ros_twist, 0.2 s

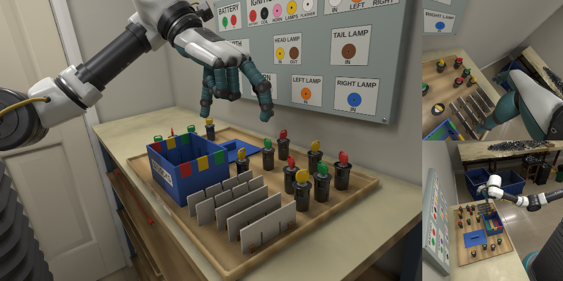R 561 -489 1052, 3 -6 -100, 37 -93 7, 96, tips 15 -12 123, 24 105 124, 6 106 125, -10 40 67, -22 39 60. Base. Camera 318 -825 1163, 47 81 -35, 84 -54 -11

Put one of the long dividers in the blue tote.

twist: {linear: {x: 0.001, y: 0.000, z: -0.026}, angular: {x: -0.04, y: 0.02, z: -0.22}}
gripper: {position: 0.078}
thumb: {thumb_x: 0.001, thumb_y: 0.059, thumb_z: 0.005}
index: {index_x: 0.000, index_y: -0.070, index_z: 0.005}
middle: {middle_x: 0.000, middle_y: -0.055, middle_z: 0.000}
ring: {ring_x: 0.000, ring_y: 0.000, ring_z: 0.000}
little: {little_x: 0.000, little_y: 0.000, little_z: 0.000}
cmd_vel: {linear: {x: 0.000, y: 0.000}, angular: {z: 0.00}}
